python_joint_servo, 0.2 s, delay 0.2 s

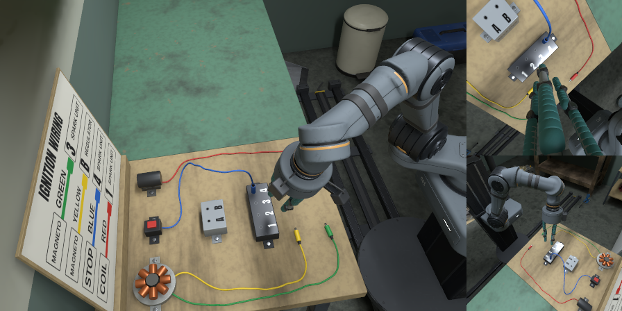R joints 25 -54 18 86 -47 95 3, 549 23 96, 12 -29 -95, 2 -96 29, 37. Torso joints 578. Base. Camera 693 508 870, -5 -63 -78, -99 14 -5
arm.servo_j([0.436, -0.947, 0.313, 1.496, -0.818, 1.650, 0.047])
arm.gripper.move(0.037)
torso.move(0.578)
base.move(0.000, 0.000, 0.000)

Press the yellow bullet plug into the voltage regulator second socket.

arm.servo_j([0.214, -0.828, 0.449, 1.357, -1.021, 1.948, -0.240])
arm.gripper.move(0.040)
